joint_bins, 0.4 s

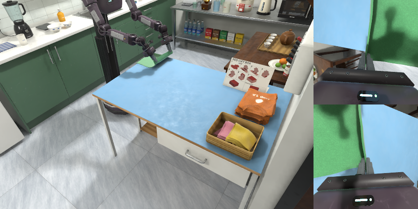R joints 26 3 -12 58 -21 -48 -61, 672 -118 869, 50 21 -84, 86 0 51, 3. L joints 25 -5 -3 58 -11 -51 -79, 674 109 869, 50 -21 -84, -86 1 -51, 3. Torso joints 872. Base. Camera 1709 -1427 1739, -49 60 -63, 81 59 -6

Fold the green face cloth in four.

118 127 137 159 113 98 139 0 117 126 130 160 123 98 135 0 128 128 128 128
